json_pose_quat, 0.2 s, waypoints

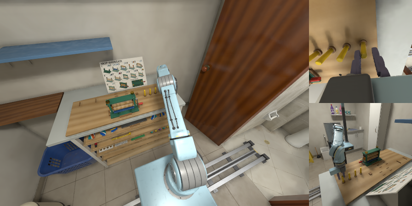R 765 -183 932, 16 0 -99, 1 -100 0, 25. Base. Camera 16 156 1544, 65 -25 -72, -35 -94 0
{"arm": {"position": [0.765, -0.183, 0.932], "rotation": [0.002, 0.997, 0.006, 0.083], "gripper": 0.025}, "base": [0.000, 0.000, 0.000]}

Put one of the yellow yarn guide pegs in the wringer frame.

{"arm": {"rotation": [0.003, 0.997, -0.002, 0.082], "gripper": 0.000}}
